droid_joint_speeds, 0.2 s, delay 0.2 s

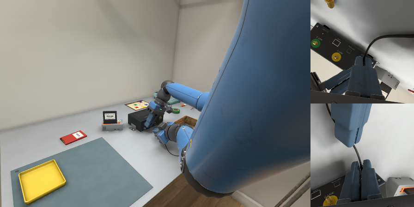R joints 10 25 67 26 -87 -5, 614 -210 54, 16 42 -89, 5 90 43, 7. L joints -52 22 51 -67 -35 108, 554 -208 41, 86 -25 -46, 5 91 -41, 2. Torso joints 708. Base. Camera 126 295 447, 62 -70 -36, -73 -68 6

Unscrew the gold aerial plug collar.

[-0.52, -0.01, 0.07, -1.22, -0.04, 0.42, 1.00, 0.00, 0.00, 0.01, 0.00, 0.00, 0.00, 1.00, 0.000, 0.000, 0.000, 0.00]
